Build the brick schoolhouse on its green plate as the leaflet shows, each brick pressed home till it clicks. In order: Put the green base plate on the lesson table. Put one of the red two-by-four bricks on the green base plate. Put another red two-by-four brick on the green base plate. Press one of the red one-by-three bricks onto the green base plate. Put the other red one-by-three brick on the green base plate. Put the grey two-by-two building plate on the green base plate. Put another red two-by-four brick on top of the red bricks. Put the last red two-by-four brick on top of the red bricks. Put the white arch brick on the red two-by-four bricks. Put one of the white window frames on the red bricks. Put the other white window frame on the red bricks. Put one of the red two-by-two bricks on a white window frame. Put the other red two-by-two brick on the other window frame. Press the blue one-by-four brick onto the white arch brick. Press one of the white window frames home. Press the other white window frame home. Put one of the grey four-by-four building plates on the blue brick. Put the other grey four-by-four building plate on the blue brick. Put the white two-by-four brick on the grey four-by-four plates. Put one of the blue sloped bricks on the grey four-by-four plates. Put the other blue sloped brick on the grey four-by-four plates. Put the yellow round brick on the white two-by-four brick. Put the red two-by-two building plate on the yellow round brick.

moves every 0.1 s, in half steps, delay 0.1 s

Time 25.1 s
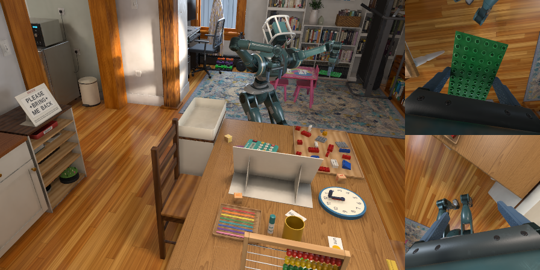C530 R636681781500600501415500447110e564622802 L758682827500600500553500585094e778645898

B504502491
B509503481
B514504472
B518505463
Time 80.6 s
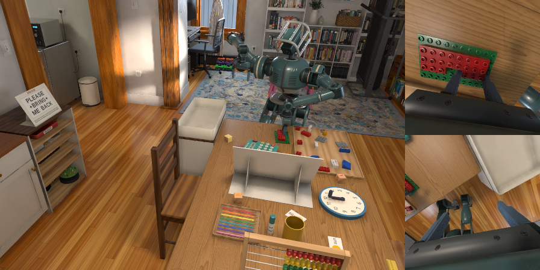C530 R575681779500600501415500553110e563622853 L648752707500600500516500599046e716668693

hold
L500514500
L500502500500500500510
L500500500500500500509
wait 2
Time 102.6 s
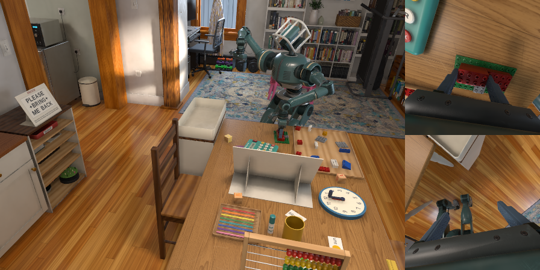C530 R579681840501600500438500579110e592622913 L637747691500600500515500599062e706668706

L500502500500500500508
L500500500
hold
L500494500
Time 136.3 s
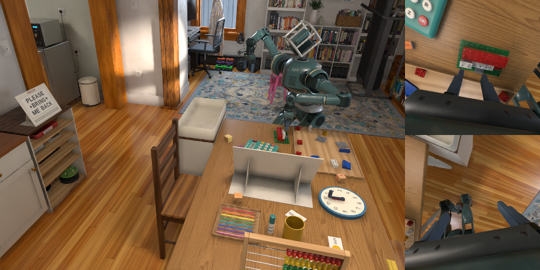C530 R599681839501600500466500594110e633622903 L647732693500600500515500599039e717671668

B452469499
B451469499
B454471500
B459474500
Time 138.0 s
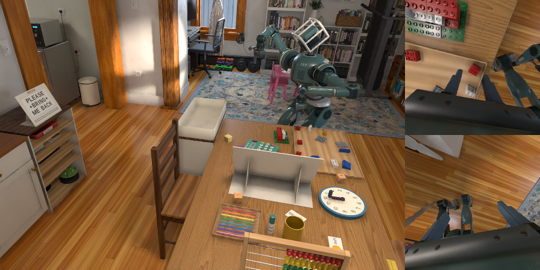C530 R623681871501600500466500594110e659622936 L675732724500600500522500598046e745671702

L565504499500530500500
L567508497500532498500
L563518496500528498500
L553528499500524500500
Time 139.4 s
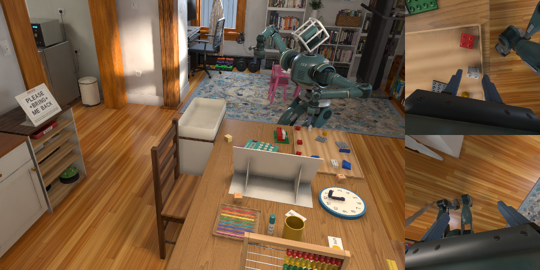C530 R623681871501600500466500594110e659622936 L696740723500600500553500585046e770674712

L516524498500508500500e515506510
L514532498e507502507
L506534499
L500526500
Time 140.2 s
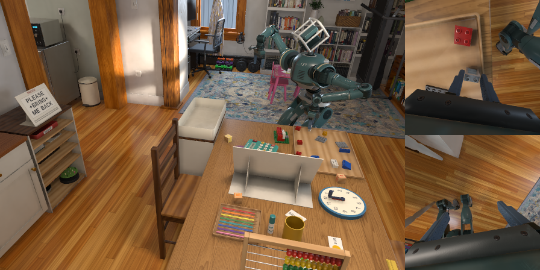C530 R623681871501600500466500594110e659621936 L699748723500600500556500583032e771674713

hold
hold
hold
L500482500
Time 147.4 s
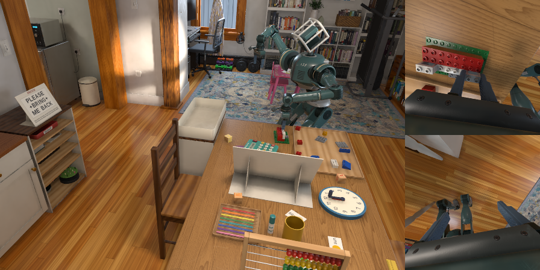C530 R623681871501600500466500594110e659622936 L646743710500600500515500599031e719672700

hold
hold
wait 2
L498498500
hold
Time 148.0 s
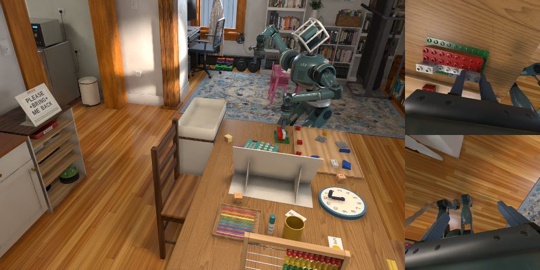C530 R623681871501600500466500594110e659622936 L646742710500600500515500599031e719672700

hold
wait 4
L500478500
L500456500
L500446500e504480501
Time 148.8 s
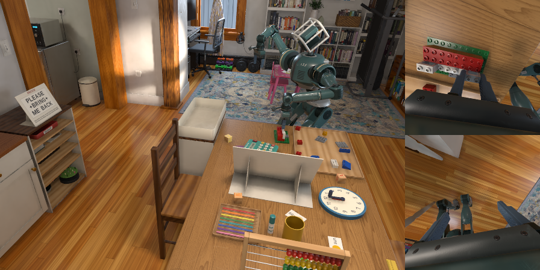C530 R623681871501600500466500594110e659622936 L645740710500600500515500599031e719672700

L504450499e510480499
L527468492501500506500
L552490485502500512500
L565500482504502515500
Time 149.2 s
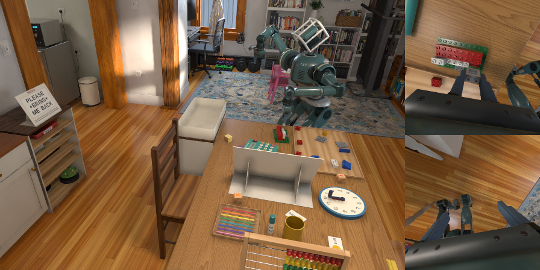C530 R623681871501600500466500594110e659622936 L648730709498600500515500599031e723669700

L565500482504502515500
L563500484502502514500
L563500484502502514500
L563500482502502514500
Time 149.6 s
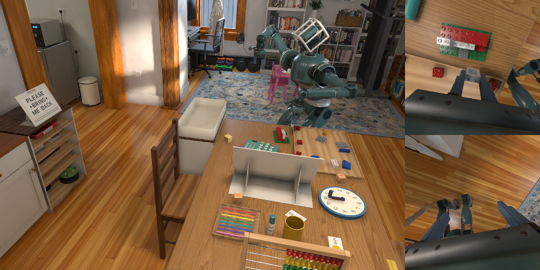C530 R623681871501600500466500594110e659622936 L662730705487599502517500599031e744671701

L559504484502500514500
L538522491503500508500
L515540496
L500550498
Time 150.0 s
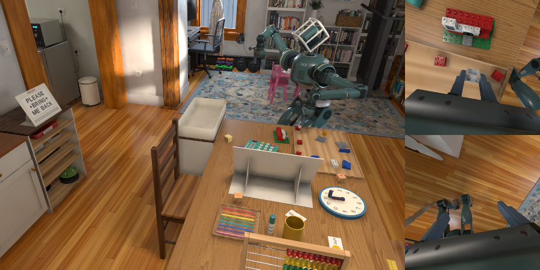C530 R623681871501600500466500594110e659622936 L673732702477597504517500598031e761673707

L498550500
L500548500
L500548500
L500536500
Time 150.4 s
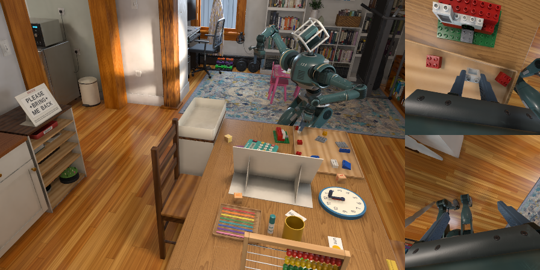C530 R623681871501600500466500594110e659622936 L673743702478597504517500598031e759673706

L500520500
L500510500
L500508500
hold
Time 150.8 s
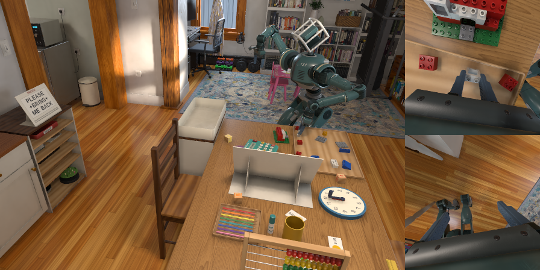C530 R623681871501600500466500594110e659622936 L673748702477597504517500598031e758673706

hold
L500506500
L500506500500500500514
hold
L500504500
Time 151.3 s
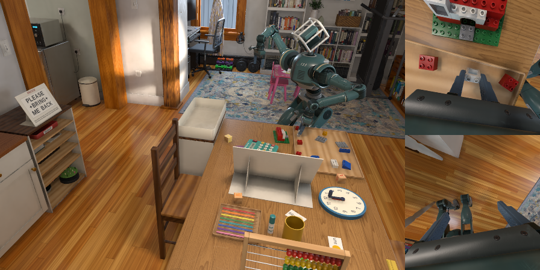C530 R623681871501600500466500594110e659622936 L673748702477597504517500598037e758673706

hold
L500494500
L500478500
L500462500
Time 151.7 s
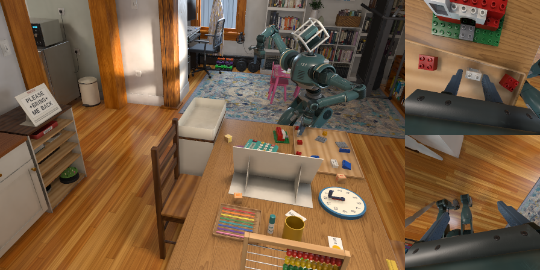C530 R623681871501600500466500594110e659622936 L673748702477597504517500598045e758673706

L500452500
L500452500
L500452500
L500456500500500498500e502504502
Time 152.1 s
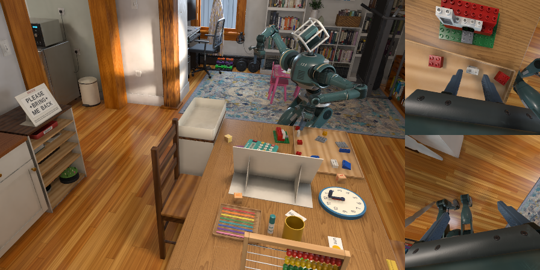C530 R623681871501600500466500594110e659622936 L673737702477597504517500598045e760673706

L502468500498500488500e481502493
L502484498495500475500e460496483
L502492498494500469500
L504494499496500471500
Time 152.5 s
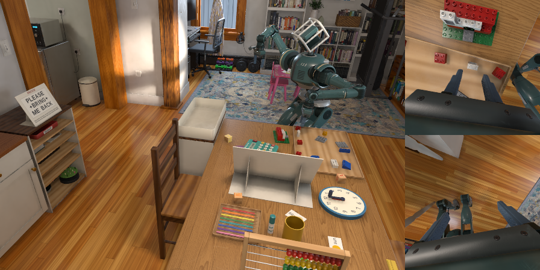C530 R623681871501600500466500594110e659622936 L674731702489599502517500598045e756673705

L502496498496500483500
L500498500499500494500
hold
hold
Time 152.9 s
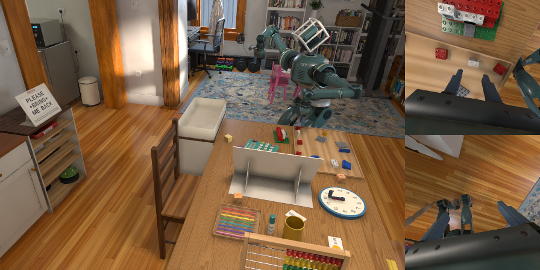C530 R623681871501600500466500594110e659622936 L674731702500600500517500598045e749672703

hold
hold
L502502500
hold
L500502500
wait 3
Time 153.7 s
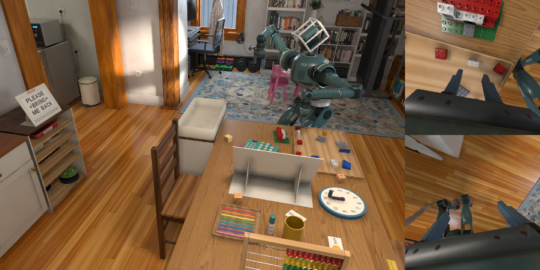C530 R623681871501600500466500594110e659622936 L674731702500600500517500598045e750672703

L500512500
L500522500
L502518500
L500510500
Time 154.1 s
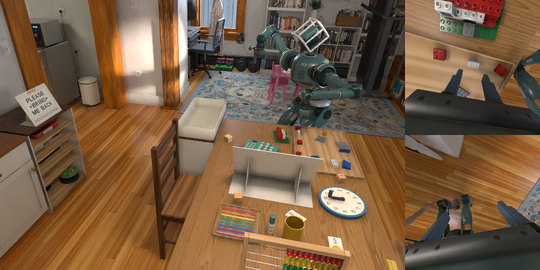C530 R623681871501600500466500594110e659622936 L674734702500600500517500598045e749672703

hold
hold
hold
L492512501500502500500
L484526502
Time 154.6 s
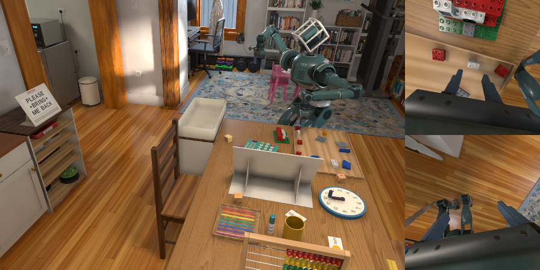C530 R623681871501600500466500594110e659622936 L674735702500600500517500598045e749672703

L488540502
L496546501
L500546500
L500538500
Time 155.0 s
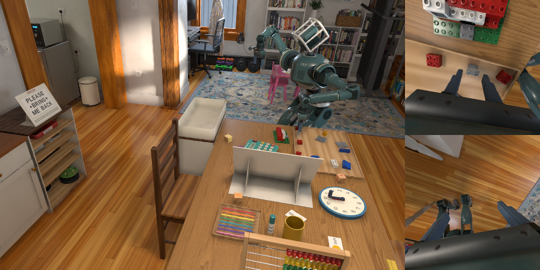C530 R623681871501600500466500594110e659622936 L672742702500600500518500598045e746673702

L500524500
L500512500500500500475
hold
L500498500
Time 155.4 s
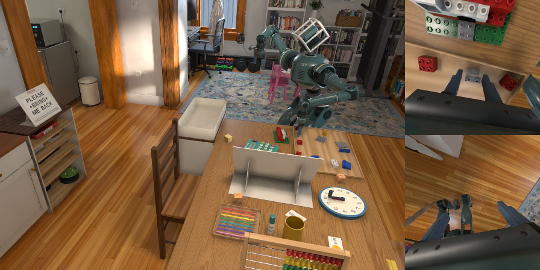C530 R623681871501600500466500594110e659622936 L672748702500600500518500598041e745673701

hold
hold
hold
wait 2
L500482500
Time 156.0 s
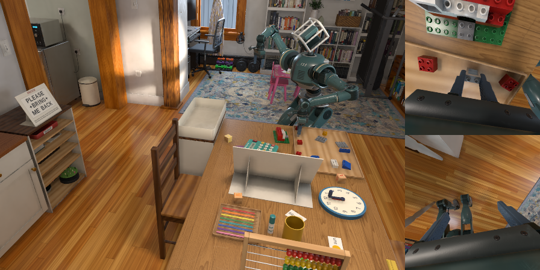C530 R623681871501600500466500594110e659622936 L672748702500600500518500598031e745673701

L500462500
L500442500
L496430501
L475436507
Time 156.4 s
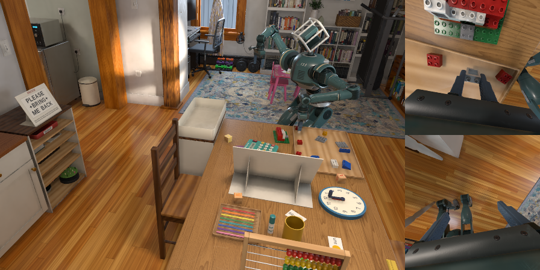C530 R623681871501600500466500594110e659622936 L672739702500600500518500598031e746673702

Re500500500 L452450514500498500500e455486492
L429472519500496500500
L416490523
L418500523500498500500
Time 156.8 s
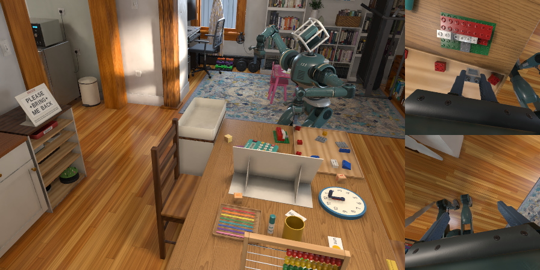C530 R623681871501600500466500594110e659622936 L660729705500600500517500599031e738670700

L431500519500496500500
L450500515
L464502509
L481504504
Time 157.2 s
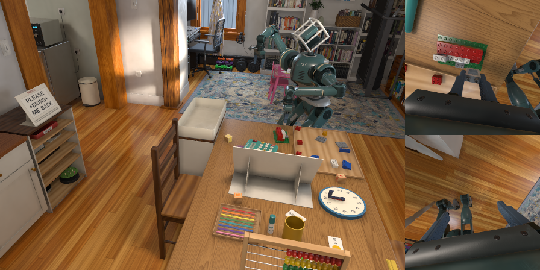C530 R623681871501600500466500594110e659622936 L647729709501600500515500599031e722669700

L494504501
L500504500
hold
hold
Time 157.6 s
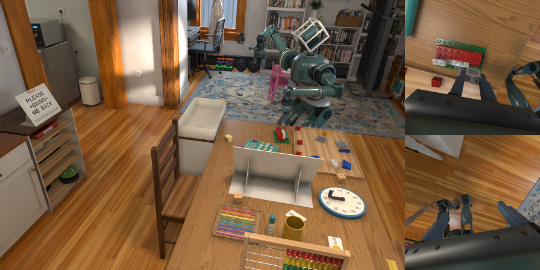C530 R623681871501600500466500594110e659622936 L645730710500600500515500599031e719669700

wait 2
L501508506500496500500
L501516510500492500500
L501524506
L500530502
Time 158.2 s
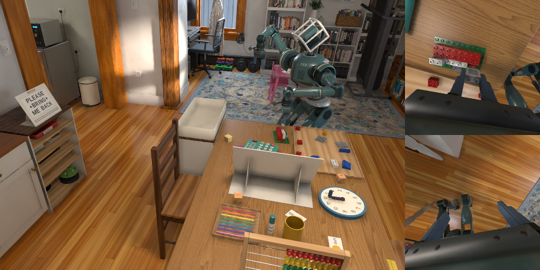C530 R623681871501600500466500594110e659622936 L645733711500600500511500599031e719669700

L500534500
L500532500
L498526500
L496520497
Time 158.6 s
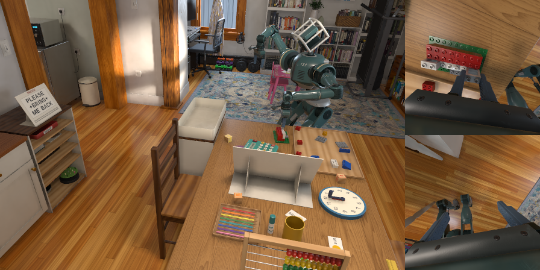C530 R623681871501600500466500594110e659622936 L645740711500600500511500599031e719671700

L498514498
L500510500
hold
hold
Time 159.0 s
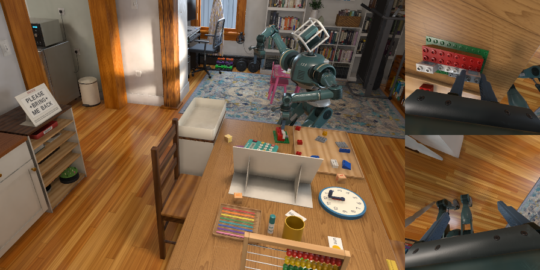C530 R623681871501600500466500594110e659622936 L645742711500600500511500599031e718672700

hold
L500502500
hold
hold
L500504500
hold
L500504500
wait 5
L500518500
L500528500
L502526500
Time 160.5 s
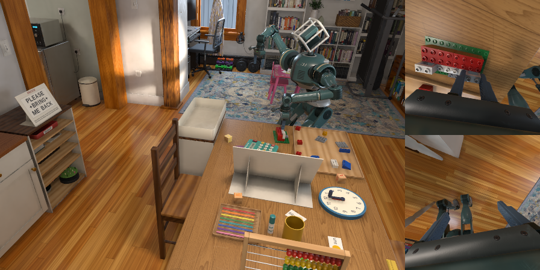C530 R623681871501600500466500594110e659622936 L645743711500600499511501599031e718673700

L502528500
hold
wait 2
L502516500
L500504500502500500510
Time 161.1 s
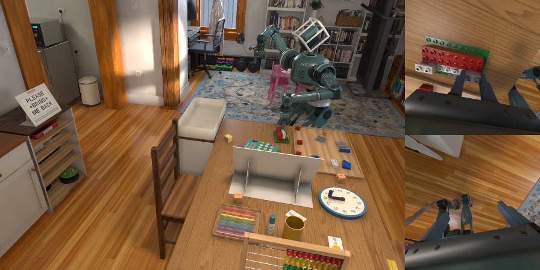C530 R623681871501600500466500594110e659622936 L645743711500600499511501599031e718673700

L500502500502500500507
hold
hold
L502500500
L502490500
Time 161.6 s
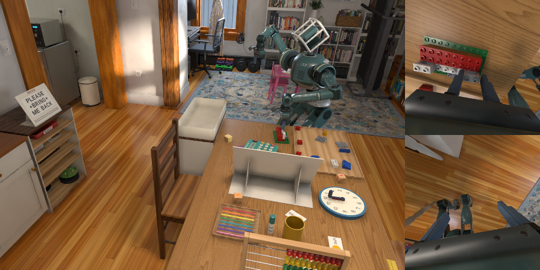C530 R623681871501600500466500594110e659622936 L645743711500600499511501599038e718673700

L500478500
L498472500
Re500500500 L500474500e500486500
L500484500
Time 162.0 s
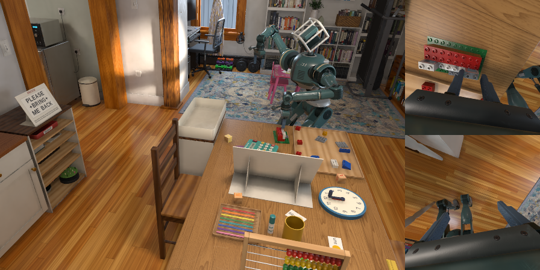C530 R623681871501600500466500594110e659622936 L645739711500600500511500599038e719672700

hold
hold
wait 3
L500508498
L499516496
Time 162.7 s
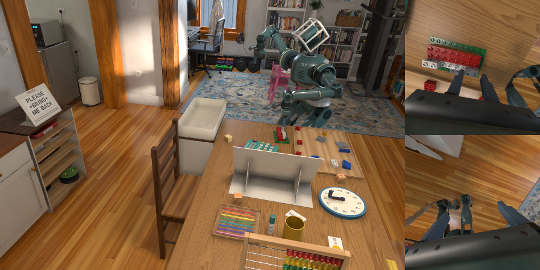C530 R623681871501600500466500594110e659622936 L645737711500600500511500599038e719670700

L499520496
L498518498500502500500
L500514498
L500510500
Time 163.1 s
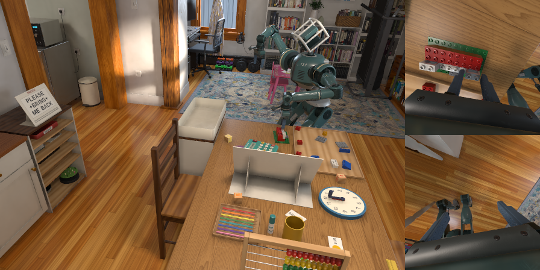C530 R623681871501600500466500594110e659622936 L645741710500600500512500599038e718672700

L500504500
hold
L500500500500500500462
L500500500
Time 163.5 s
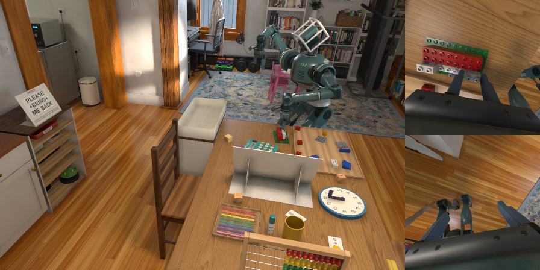C530 R623681871501600500466500594110e659622936 L645742710500600500512500599038e718672700

hold
hold
hold
L500496500
L500492500
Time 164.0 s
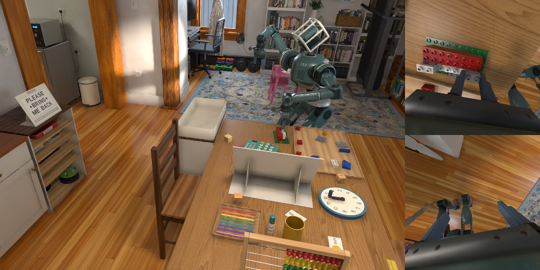C530 R623681871501600500466500594110e659622936 L645742710500600500512500599031e718672700

hold
hold
hold
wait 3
L500496498505498495500
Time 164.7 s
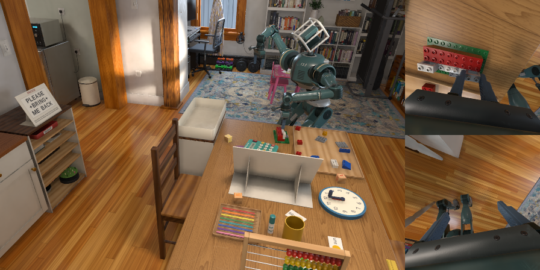C530 R623681871501600500466500594110e659622936 L645741710500600500512500599031e718672700

L500494498509496491500
L500498498507498493500
L502504500
hold
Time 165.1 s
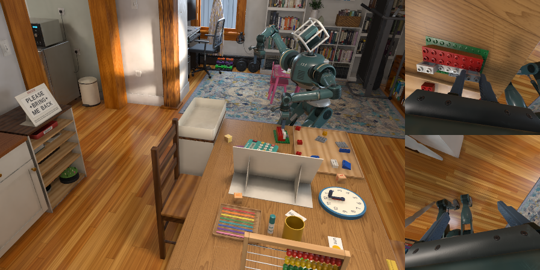C530 R623681871501600500466500594110e659622936 L645741710504600504511495599031e716672701

hold
hold
hold
L500502500
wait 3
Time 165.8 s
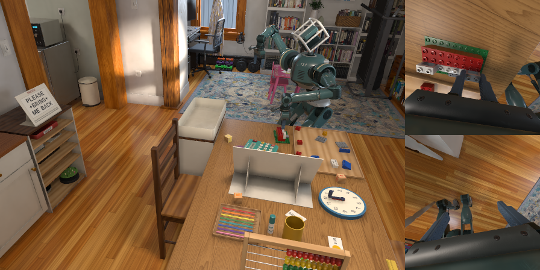C530 R623681871501600500466500594110e659622936 L645741710504600504511495599031e716672701

hold
L500502500
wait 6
L500502500
L500504500
hold
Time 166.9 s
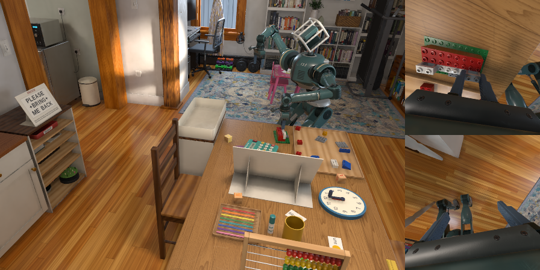C530 R623681871501600500466500594110e659622936 L645742710504600504511495599031e716672701

hold
hold
hold
hold
hold
L500502500
L500504500
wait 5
L500502500
L500498500
L504498501
L506498503500498500500
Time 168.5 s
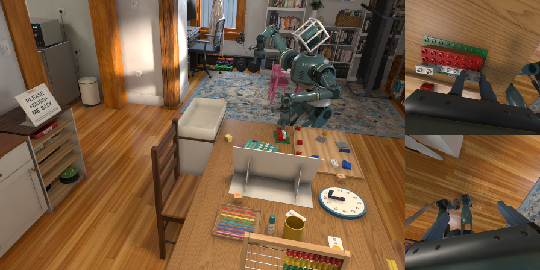C530 R623681871501600500466500594110e659622936 L645742710504600504511495599031e716672701

L504502503
L500504500
L500504500
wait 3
L500506500
hold
hold
L500502500
L502498500
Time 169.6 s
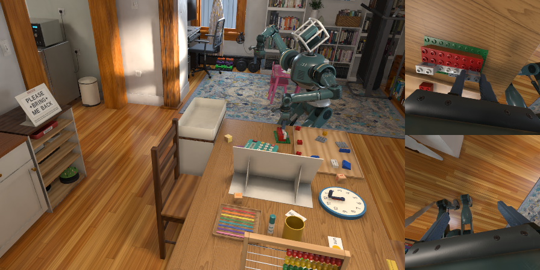C530 R623681871501600500466500594110e659622936 L646742710504600504510496599031e717672701

L504498501
L506498501502498500500
L504502501
L502506500
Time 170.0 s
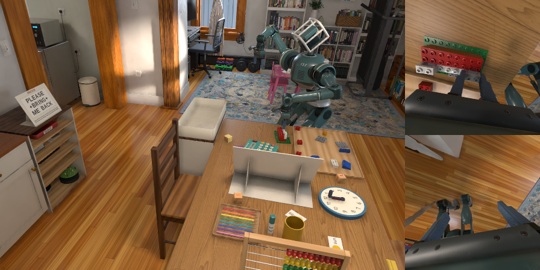C530 R623681871501600500466500594110e659622936 L647742710504600505509495599031e718672700

L500510500
L500514500
L502522500
L502528500
